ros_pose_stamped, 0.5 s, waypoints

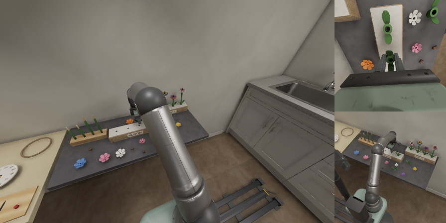R 629 103 104, 0 0 -100, -100 1 0, 23. Base. Camera 12 120 666, 73 -27 -63, -35 -94 0
pose: {position: {x: 0.6285, y: 0.1030, z: 0.1041}, orientation: {x: 0.704, y: -0.710, z: -0.001, w: 0.001}}
gripper: {position: 0.0231}
base: {forward: 0.0000, left: 0.0000, turn_left: 0.000}

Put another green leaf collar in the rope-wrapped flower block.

pose: {position: {x: 0.6286, y: 0.1106, z: 0.0760}, orientation: {x: 0.705, y: -0.709, z: -0.001, w: 0.001}}
gripper: {position: 0.0170}
